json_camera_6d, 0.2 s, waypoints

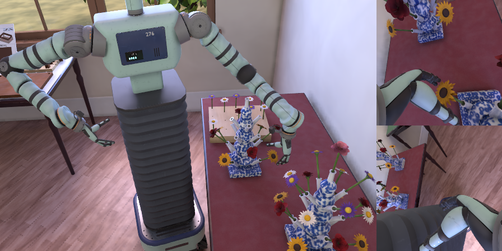R -338 26 1295, 81 -20 55, 18 98 8, 81, tips 13 -10 103, 18 89 104, 3 90 105. L 374 124 1312, -42 37 83, -50 -86 13, 78, tips 12 6 105, 20 -85 106, 6 -84 106. Base. Camera 1781, -6 -80 -60
{"right": {"position": [-0.338, 0.026, 1.295], "rotation": [0.558, -0.036, -0.829, 0.185, 0.979, 0.082], "gripper": 0.081, "thumb": [0.013, -0.010, 0.103], "index": [0.018, 0.089, 0.104], "middle": [0.003, 0.090, 0.105]}, "left": {"position": [0.374, 0.124, 1.312], "rotation": [-0.757, 0.359, -0.546, -0.501, -0.855, 0.133], "gripper": 0.078, "thumb": [0.012, 0.006, 0.105], "index": [0.020, -0.085, 0.106], "middle": [0.006, -0.084, 0.106]}, "base": [0.000, 0.000, 0.000]}

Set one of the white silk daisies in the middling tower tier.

{"right": {"position": [-0.337, 0.026, 1.294], "rotation": [0.558, -0.038, -0.829, 0.187, 0.979, 0.081], "gripper": 0.081, "thumb": [0.013, -0.010, 0.103], "index": [0.018, 0.089, 0.104], "middle": [0.003, 0.090, 0.105]}, "left": {"position": [0.389, 0.103, 1.284], "rotation": [-0.757, 0.359, -0.546, -0.501, -0.855, 0.133], "gripper": 0.077, "thumb": [0.012, 0.006, 0.105], "index": [0.020, -0.084, 0.106], "middle": [0.006, -0.084, 0.106]}, "base": [0.000, 0.001, -0.001]}
